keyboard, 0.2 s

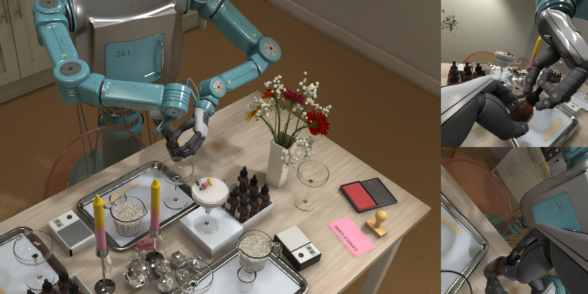R -54 1082 1238, 29 95 9, -62 11 78, 10, tips 15 29 124, 15 64 126, 6 44 74. L -33 1127 1244, -72 55 -43, -48 5 88, 31, tips 15 -22 124, 21 -68 125, 4 -68 125. Camera 1987, 6 67 74, 100 -9 0

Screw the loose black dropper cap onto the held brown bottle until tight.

R> i2 e8 j1 x10 thumb 0 2 0 L> a1 k1 q2 x15
